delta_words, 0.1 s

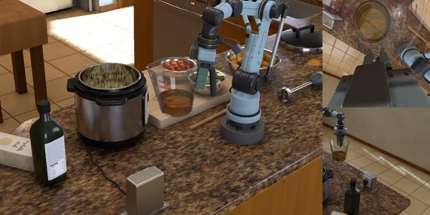R 131 714 1475, -11 99 1, 6 0 100, 23. Camera 1017, 1 48 88, 100 -2 0

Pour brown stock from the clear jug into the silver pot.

R right 21 down 49 away 13 ccw 10 tipleft 3 close 23
